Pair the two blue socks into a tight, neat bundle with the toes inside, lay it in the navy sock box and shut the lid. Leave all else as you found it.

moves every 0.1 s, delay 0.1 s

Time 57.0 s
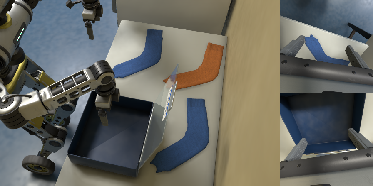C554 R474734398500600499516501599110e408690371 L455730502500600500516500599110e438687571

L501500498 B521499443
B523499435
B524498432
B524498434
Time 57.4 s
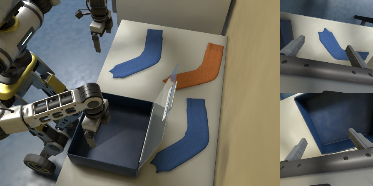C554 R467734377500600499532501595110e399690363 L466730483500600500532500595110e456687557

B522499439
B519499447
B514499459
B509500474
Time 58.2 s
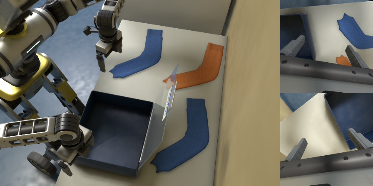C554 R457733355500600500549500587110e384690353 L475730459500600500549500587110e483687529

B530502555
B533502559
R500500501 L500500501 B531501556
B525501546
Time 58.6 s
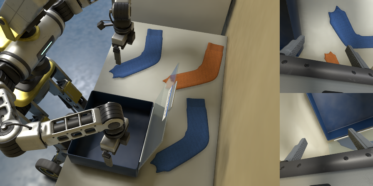C554 R492734366500600500532501595110e423690351 L490730472500600500532500595110e484687543

B517501530
R498499500 L499500500 B507500512
R498499498 L499500499
L499499498
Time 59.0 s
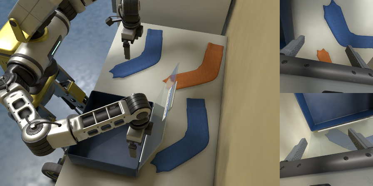C554 R502734370500600499526501596110e433690352 L494730476500600500527500596110e484687547

hold
hold
hold
hold
R499501504500505500500 L508504496500489498496
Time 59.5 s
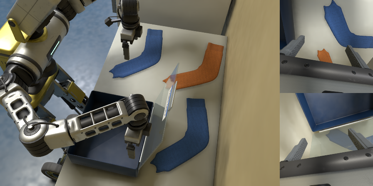C554 R501734370500600500526500596110e433690352 L494730476500600500527500596110e484687547

R498502509500511500492 L517508492499477496490
R497503516500519500500 L526512488498465495500
R495503522501526500494 L533515484496456493483
R494504526501529501500 L536517483494452493500e506500484
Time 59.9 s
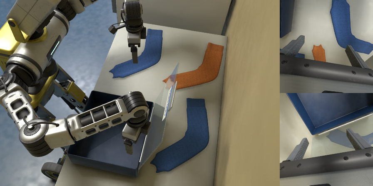C554 R500735376500600500547500588096e433690352 L503734472507600499485502599110e486687542

R494505527501531501493 L537517483493451493476e505499483
R494505528501532501500 L537517483492451492500
R494505527501533501493 L537517482490451492493
R494505527500533501500e504493506 L537516482488451493500
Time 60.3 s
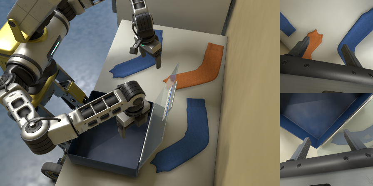C554 R498737386499600501579500562089e434689353 L517741465517599498429514569086e488687536

R494505528500533501494e505492507 L536517483487452493493
R494504528501533501500e506494507 L536517483485453493500
R494505527501532501493e506494508 L536517482484453493493
R494505527500532501500 L537517482483453494500
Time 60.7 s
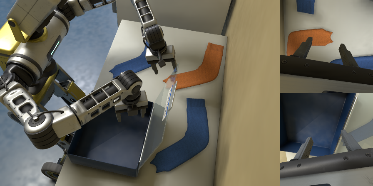C554 R495739400499600502600501510069e437686357 L536749457531595496405530490065e492692524

R494504527500533501494 L537517482481454494493
R494504527501533501500 L537517483479455493500
R493505527501532502493 L537517483478455493493
R493505528500532502500 L536517482477456494500
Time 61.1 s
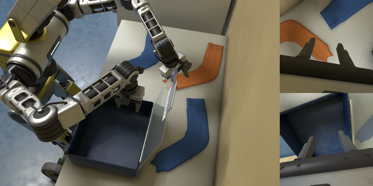C554 R492741410498600503594502467063e440684360 L550755450541591495433526431058e494697516

R495505528500533502494 L534518483477458495497
R494504526500531502500e507489515 L527521487481468496500
R494504523500528501500 L519525491486479497500
R496503518500522501500 L510523495493489498500
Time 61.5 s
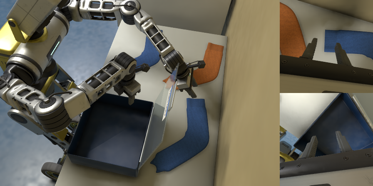C554 R489743423497600504564505423050e444679368 L565765443551586494490499400048e494709502

R498502511500514501500 L503519498
R499501505500507500500 L500511499500500499500
R499500502500502500497
R500500500500500500497
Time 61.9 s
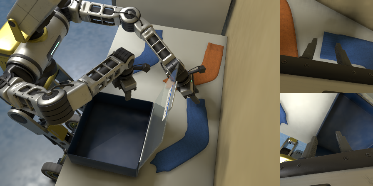C554 R488744428497600504548505412050e445678370 L567772442553585494497495400048e493712501

L500500501
R500500500
hold
hold
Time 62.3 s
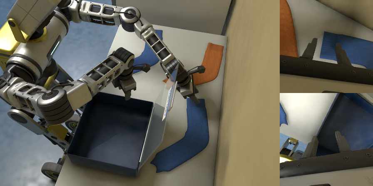C554 R488744428497600504548505412047e445678370 L567772443553585494497495400048e494712501

hold
L498508497
L497516495
L498516496
L500510498499500500495
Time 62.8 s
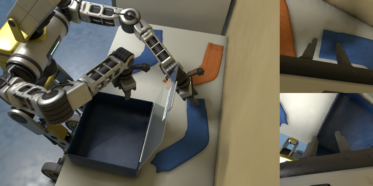C554 R488744428497600504548505412047e445678370 L566776441553585494497495400048e493714499

L499506497
L499507493500501501484
L499507489500501501500
L498507490500500501490
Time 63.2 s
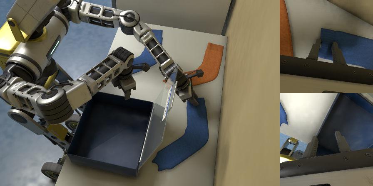C554 R488744428497600504548505412047e445678370 L566777440553584494496495400029e492715497

L498507492500500501490
L499507494500501501491
L499507495500501501491
L499507498500500501495
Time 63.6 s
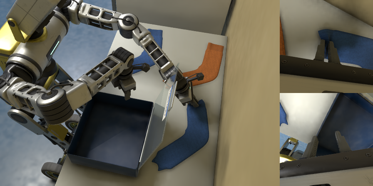C554 R488744428497600504548505412047e445678370 L566777437553584493496495400010e492716494

L499507498500500501495
hold
hold
L498501501501500501500
L496492503501500501490
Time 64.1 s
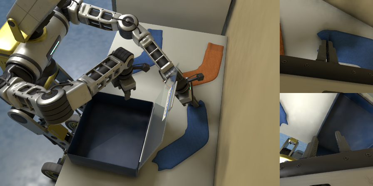C554 R488744428497600504548505412047e445678370 L566777436554584493496494400004e492716494

L496476507500499501500
L495461509
L494456510500499500500
L494455510500498500500
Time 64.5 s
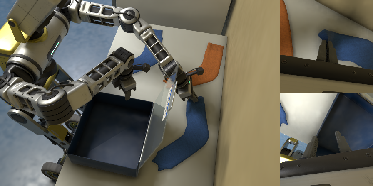C554 R488744428497600504548505412047e445678370 L564767439553585494497495400004e493709500

L494454510e499470514
L493455510500498501500
L492457511
L490460513500498501500
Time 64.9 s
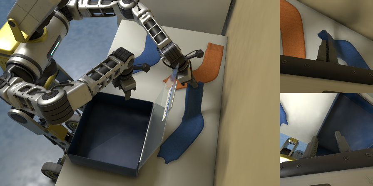C554 R488744428497600504548505412047e445678370 L561744444553585495500494400004e493694508

L483469518500495502500
L475480523499493504500
L467490528498491505500
L462498532498489506500
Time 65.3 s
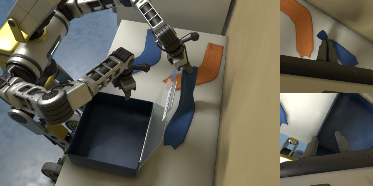C554 R488744428497600504548505412047e445678370 L552732452550587498508493401004e491687520

L460501533499488506500
L460501533499488506500
L459501533499488506500
R501500501 L459501533499488506500
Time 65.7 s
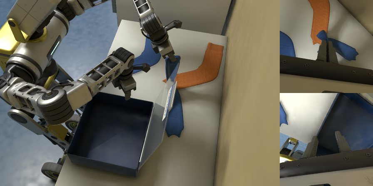C554 R488744428497600504548505412047e445678370 L534732467543590504526492404004e488685535

R507502506500499500500 L459501533499488506500e488495530
R514504512500497500500 L460501533499488506500
R523506519500496500500 L460501533500488506500
R530507524500496500500 L460501533500488505500
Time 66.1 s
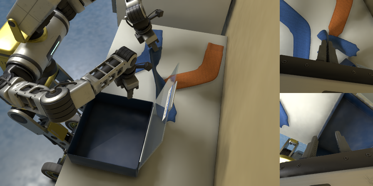C554 R492745432497600504551505414047e450680376 L516732481535593509543493410004e482684548

R533509526500496499500 L460501533500487505500
R532510526501496499500 L460502532500487505500
R528513522501497499500 L463507530500488504500
R523517518500498499500 L467512528500489504500e484506524
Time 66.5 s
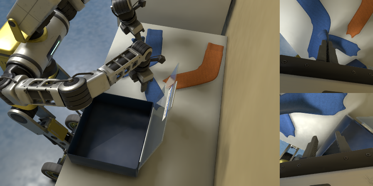C554 R505748442496600504555505417047e457685387 L500732494528595514557495418004e477685558

R520521515 L471515525500490504500
R517523513 L475517521499491503500
R516524512 L482515516499493502500
R515523512 L489510510500495501500
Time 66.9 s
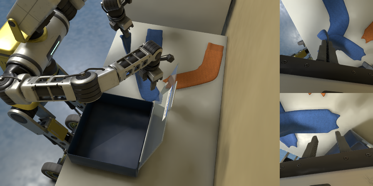C554 R514759449497600504557505418047e463695401 L486739505521596516570497428004e469690569

R512519510 L495504505
R509513506 L499501501500499501500
R505506503
R501502501
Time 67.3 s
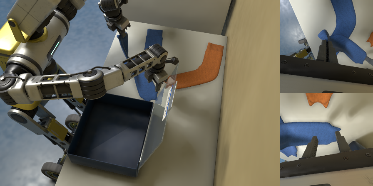C554 R519765453497600504557505418047e464700407 L484741507519597517572498431004e469691570

hold
hold
R497502493497502505500
R494505486494504511500
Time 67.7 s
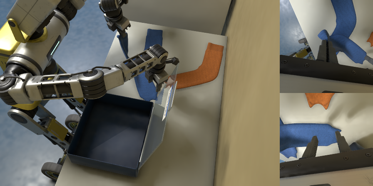C554 R519766453496600504556505418047e465701408 L484741507519597517572498431004e469691570

R492510484492505513500
R492515485492504512500
R495520491496502507500
R498522497499501502500
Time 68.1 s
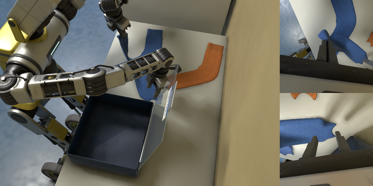C554 R516771446479597494550505413047e465708416 L484741507519597517572498431004e469691570

R500518499
R500511500499500500496
R498505503
R497503506500500500482
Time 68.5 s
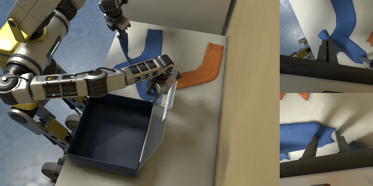C554 R516777446478597493549505413047e465711417 L484741507519597517572498431004e469691570

R495503509
R495502508501500500490
R496503507501500500490
R497503505500500500491 L500500500
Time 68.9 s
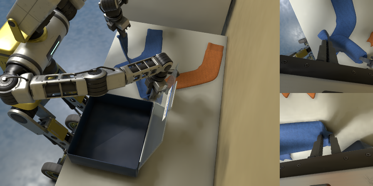C554 R514778449478597493549505413019e465711416 L484741507519597517572498431004e469691570

R497503505500500500491
R499503502500500500495
R499503501500500501495
hold
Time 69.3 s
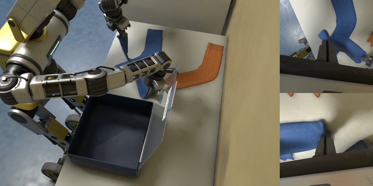C554 R513777450479597494549505413004e465710416 L484741507519597517572498431004e469691570

hold
hold
R499503501500500500490
hold
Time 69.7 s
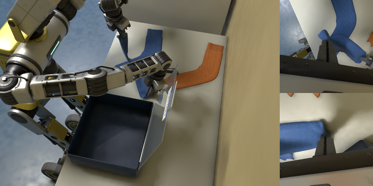C554 R513777450478597493549505413004e465711417 L484741507519597517572498431004e469691570

hold
hold
hold
R500493500 L498502504500500502500
R500482500 L496503509499500505500
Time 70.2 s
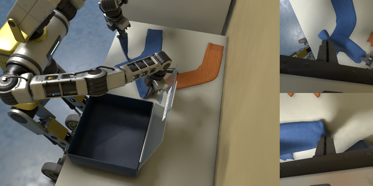C554 R513776450478597493549505413003e465710417 L484741508518597517572499431004e468692570

R500467500 L493505514499499506500
R499457501 L492506518499499506500
R499453501499504499500 L496507524499502505500
R497455504498509498500 L504507530498505503500
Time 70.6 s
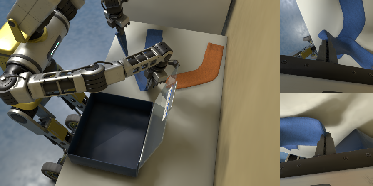C554 R513762451478597494548505413003e465703416 L481743514510598515572503431004e464696575

R495463507498516497500 L518505533498510500500
R494473508497523495500e496476495 L530504533498513497500
R495486508497526495500e495480494 L537502528499514494500
R494495510497525495500 L540500522499515492500
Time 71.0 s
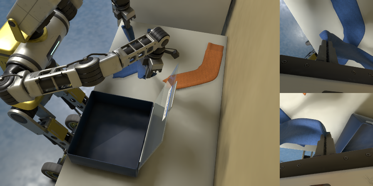C554 R511747454484599495518498402003e462690413 L492746530515598509558499419004e448707586

R494499510498525495500 L542500517499516491500
R494499509498526495500 L543500513500516490500
R494499509499526495500 L543499509501515490500
R494499509499526495500 L543499506501515490500
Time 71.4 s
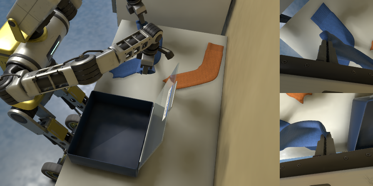C554 R508746458491600498479496402003e461685411 L511746537529596504537492407004e447709586

R494499509500526496500 L542499502501515491500
R494499510500526496500 L542499499501515491500
R494499510500526496500 L542499496501515491500
R494499510501526496500 L540499492502515491500
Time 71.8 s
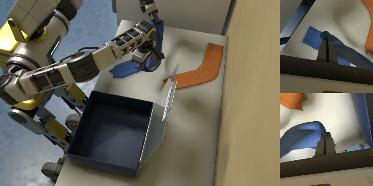C554 R506746462496600500446498416003e459681410 L527746538540592498517491402004e450708585

R494499509502526496500 L539499489502514490500e515491491
R494499509502525496500 L537499486502514491500
R495499507501521497500 L529498487502511493500
R496499505501515498500 L520500489502508495500
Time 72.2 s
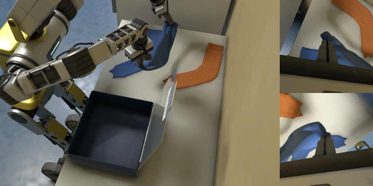C554 R503746466504600502417504444003e456675410 L544746533550586492494494400003e458704580

R498500503501508500500 L511499493
hold
R500500500500500500500 L501500499499501499500
L500500499
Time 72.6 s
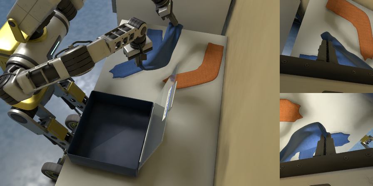C554 R502746467504600503413505450003e456675411 L547745532552585491490495401003e460704579

R500500500
hold
hold
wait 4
R486515510 L486514510
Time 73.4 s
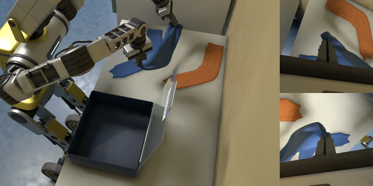C554 R502746467504600503414505450003e456675411 L547745531553584490490495401003e460704579

R471530520 L471528520
R467531524 L467530524500500500500
R470526521 L470526522
R473527518 L473527519
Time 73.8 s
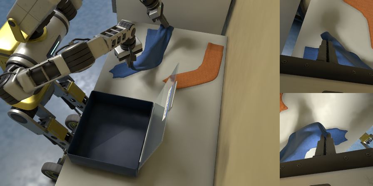C554 R489758476505600502414505450003e456675416 L534757541553584490490495401003e445711587

R475528517e505511512 L475529517
R479528515e509520507 L479528514
R484526512e510524504 L484527511
R488523509e509522503 L488523509
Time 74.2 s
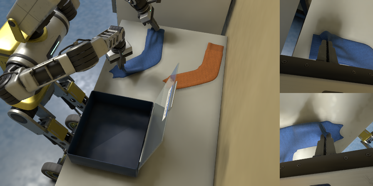C554 R480771482504600502414505450003e459683420 L524770547553585490490495401003e434715590

R491518506500500500513e506515504 L491518507500500500513
R493510502 L495510505
R495503499 L499504504
R498500499 L500500503
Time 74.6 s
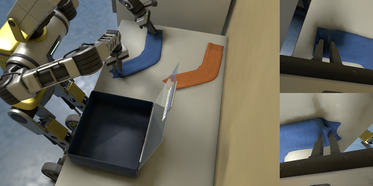C554 R476776484504600502414505450016e460686421 L522775549553585490490495401017e431715590

hold
hold
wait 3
R496499497500500500518 L501498505500500500518e497505500
R492496495500500500522 L501496509500500500522
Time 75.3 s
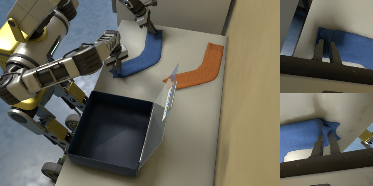C554 R476775484504600502414505450016e460686420 L522775550553585490490495401017e431716590

R493489496 L500491508
R495481496500500500504 L499485502501501501506
R494470486 L495481492503504502500
R492461474 L488480479506509504505
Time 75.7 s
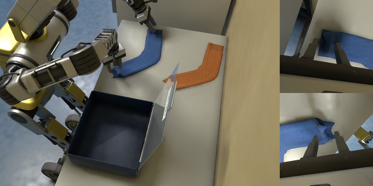C554 R473769481505600503414505450042e458679415 L521770552552585491489496401045e429717590

R490458462 L479485463510515507500
R488459455 L473492450513519510504
R486466449 L471496445514521511500
R485475444499500501504 L470496444513522511505
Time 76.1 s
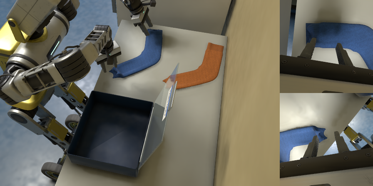C554 R469753467505600503414506450042e452670400 L513764537542591493469507405054e437714589

R483486440 L470495445511523512500e551481478
R482495437499500502503 L470496445510523512505e555477469
R481498435 L471495445509523512500e555475461
R481498435499500502503 L470496445507523513500e551477455
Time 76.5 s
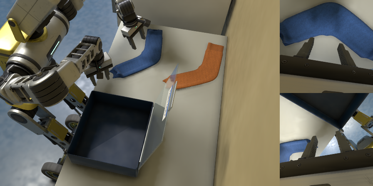C554 R461745437504600502414504450049e435668368 L499762509521598500433514427064e466703575

R481498436 L470498450505520511500
R481499436498500501503 L469503458504515509500
R481499435 L469508468502508505500
R481498435499501502503 L470512478500503502503
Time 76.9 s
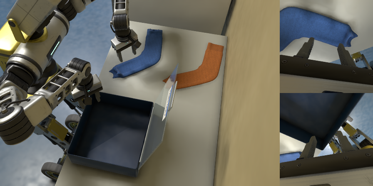C554 R453744409503600501413503450055e411679345 L485762489507600504414508449064e482697556

R480498436e438538474 L476511485
R482498438498500502500 L483508490
R485499449 L491505495
R489500463
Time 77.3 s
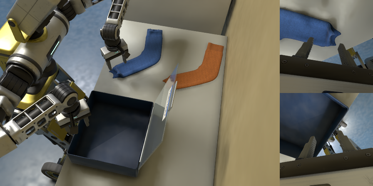C554 R446743382501600501413501451058e387696336 L476766483506600504414507450067e486698550

R494500480
R498500493
hold
hold
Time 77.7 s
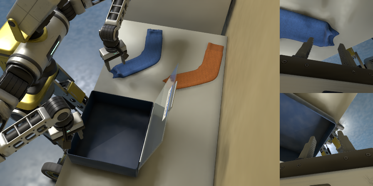C554 R443743375500600501413501450058e383700336 L476767483506600504414507450067e486698550

L499509500
L499518500
L500522500500499500500
L500522500e503508496
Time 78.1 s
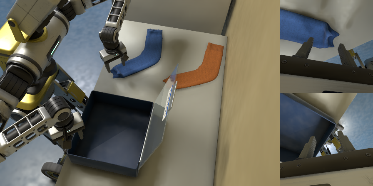C554 R443743375500600500413500451058e383700336 L475772483506600504414507450067e487702549

L500517500
L501509501500500500494
L503504502
L506503504500500500481
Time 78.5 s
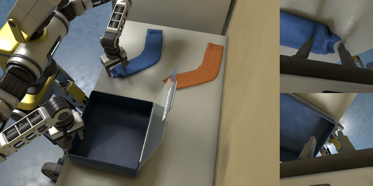C554 R443743375500600500413500451058e383700336 L476778483506600504414507449061e487703549

L509503505
L509502506500500499485
L508503506
L507503505500500500490
